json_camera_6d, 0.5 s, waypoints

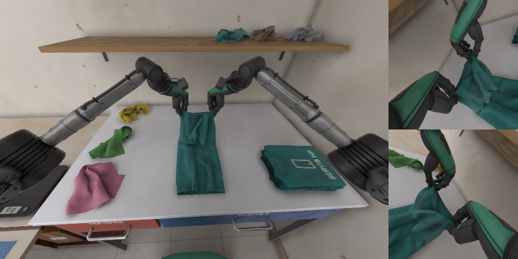R 86 -77 552, -1 75 66, -61 -53 59, 0, tips 16 42 122, 19 58 125, 4 56 125, -13 52 122, -28 53 110. L -55 -71 548, 0 76 65, -54 55 -64, 0, tips 17 -44 122, 20 -59 126, 4 -58 125, -13 -53 122, -28 -54 109. Base. Head -3 36. Camera 1327, 1 -75 -66
{"right": {"position": [0.086, -0.077, 0.552], "rotation": [-0.792, 0.401, -0.460, -0.610, -0.529, 0.589], "gripper": 0.000, "thumb": [0.016, 0.042, 0.122], "index": [0.019, 0.058, 0.125], "middle": [0.004, 0.056, 0.125], "ring": [-0.013, 0.052, 0.122], "little": [-0.028, 0.053, 0.110]}, "left": {"position": [-0.055, -0.071, 0.548], "rotation": [0.843, 0.348, -0.410, -0.538, 0.552, -0.637], "gripper": 0.000, "thumb": [0.017, -0.044, 0.122], "index": [0.020, -0.059, 0.126], "middle": [0.004, -0.058, 0.125], "ring": [-0.013, -0.053, 0.122], "little": [-0.028, -0.054, 0.109]}, "base": [0.000, 0.000, 0.000], "head": [-0.052, 0.621]}

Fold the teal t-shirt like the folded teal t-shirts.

{"right": {"position": [0.086, -0.078, 0.551], "rotation": [-0.793, 0.402, -0.458, -0.609, -0.531, 0.589], "gripper": 0.000, "thumb": [0.019, 0.065, 0.111], "index": [0.019, 0.040, 0.118], "middle": [0.004, 0.049, 0.121], "ring": [-0.013, 0.052, 0.122], "little": [-0.028, 0.053, 0.110]}, "left": {"position": [-0.055, -0.072, 0.547], "rotation": [0.843, 0.348, -0.410, -0.537, 0.554, -0.636], "gripper": 0.000, "thumb": [0.019, -0.066, 0.111], "index": [0.020, -0.042, 0.118], "middle": [0.005, -0.049, 0.121], "ring": [-0.013, -0.053, 0.122], "little": [-0.028, -0.055, 0.109]}, "base": [0.000, 0.000, 0.000], "head": [-0.052, 0.621]}
